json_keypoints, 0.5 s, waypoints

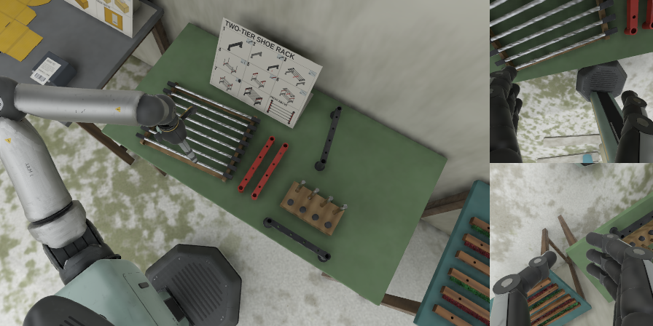R 407 -476 317, 10 20 -97, 16 96 21, 37, tips 0 -28 145, 23 27 147, 0 27 147, -23 27 147. L 429 362 302, 0 0 -100, 0 -100 0, 126, tips 0 76 145, 23 -74 147, 0 -74 147, -23 -74 147. Base. Camera 366 -53 1260, 18 23 -96, 76 -65 -1
{"right": {"points": [395.0, -499.7, 434.2, 402.7, -503.3, 311.1, 412.0, -448.1, 323.4], "thumb": [0.0, -28.3, 145.1], "index": [23.0, 26.7, 146.6], "middle": [0.0, 26.7, 146.6], "ring": [-23.0, 26.7, 146.6]}, "left": {"points": [429.4, 361.6, 422.2, 429.2, 288.5, 302.2, 429.1, 434.6, 302.2], "thumb": [0.0, 75.7, 144.9], "index": [23.0, -74.1, 146.5], "middle": [0.0, -74.1, 146.5], "ring": [-23.0, -74.1, 146.5]}, "base": [0.0, 0.0, 0.000]}

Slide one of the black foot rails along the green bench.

{"right": {"points": [380.6, -508.9, 404.0, 395.2, -488.2, 283.1, 406.2, -436.2, 307.5], "thumb": [0.0, -28.5, 145.2], "index": [23.0, 27.5, 146.6], "middle": [0.0, 27.5, 146.6], "ring": [-23.0, 27.5, 146.6]}, "left": {"points": [429.4, 362.0, 421.9, 429.3, 288.9, 301.9, 429.2, 435.0, 301.9]}}
